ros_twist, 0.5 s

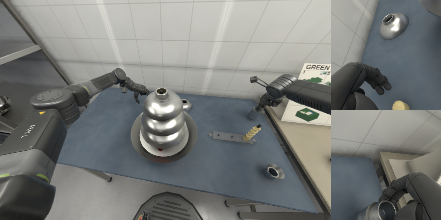R 670 -426 98, 0 1 -100, 72 -70 0, 29, tips 15 25 124, 24 69 126, 6 70 125, -10 40 62, -21 39 56. L 665 268 60, 0 0 -100, -50 87 0, 47, tips 15 -16 124, 24 -78 126, 6 -78 125, -10 -41 66, -22 -39 60. Base. Head 10 39. Camera 151 14 559, 66 14 -74, 17 -98 -3

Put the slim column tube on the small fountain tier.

right_twist: {linear: {x: -0.090, y: 0.191, z: 0.152}, angular: {x: 0.00, y: -0.01, z: 0.39}}
right_gripper: {position: 0.015}
right_thumb: {thumb_x: 0.000, thumb_y: 0.000, thumb_z: 0.000}
right_index: {index_x: 0.000, index_y: -0.002, index_z: -0.002}
right_middle: {middle_x: 0.000, middle_y: 0.000, middle_z: 0.000}
right_ring: {ring_x: 0.000, ring_y: 0.001, ring_z: -0.006}
right_little: {little_x: 0.000, little_y: 0.002, little_z: -0.008}
left_twist: {linear: {x: -0.001, y: 0.000, z: 0.001}, angular: {x: 0.00, y: 0.00, z: 0.00}}
left_gripper: {position: 0.047}
left_thumb: {thumb_x: 0.000, thumb_y: 0.000, thumb_z: 0.000}
left_index: {index_x: 0.000, index_y: 0.000, index_z: 0.000}
left_middle: {middle_x: 0.000, middle_y: 0.000, middle_z: 0.000}
left_ring: {ring_x: 0.000, ring_y: 0.000, ring_z: 0.000}
left_little: {little_x: 0.000, little_y: 0.000, little_z: 0.000}
cmd_vel: {linear: {x: 0.000, y: 0.000}, angular: {z: 0.000}}
head: {pan: 0.00, tilt: 0.00}
